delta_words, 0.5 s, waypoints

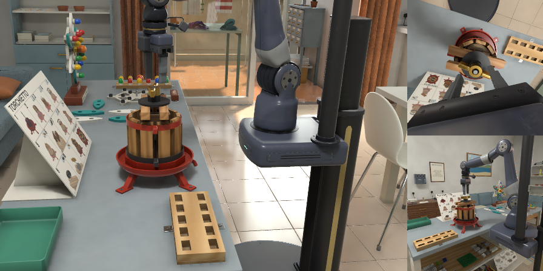R -129 279 1224, 0 100 0, 63 0 -77, 60. Base. Camera 587, 1 35 94, 100 -2 0

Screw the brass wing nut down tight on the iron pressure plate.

R right 78 up 61 away 36 tipaway 0 B500500500
